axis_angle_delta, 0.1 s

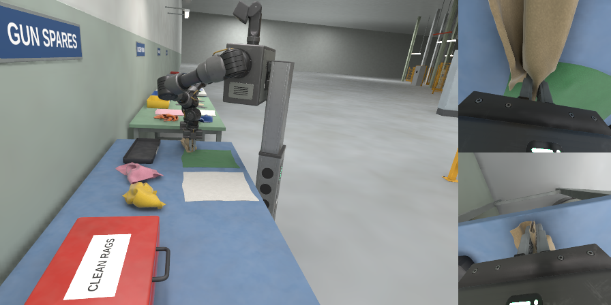R 472 -184 815, 0 0 -100, -88 -48 0, 9. L 366 -14 816, 0 0 -100, -88 -47 0, 10. Base. Camera -291 1475 1351, 26 -91 -32, -95 -30 7

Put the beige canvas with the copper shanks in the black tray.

right position: 0.1 -0.1 0.4; rotation: -0.89 -0.10 -0.45 0.4; gripper: 0.5
left position: -0.1 0.0 0.4; rotation: 0.47 0.88 -0.03 0.2; gripper: 0.1
base: 0.0 0.0 0.0
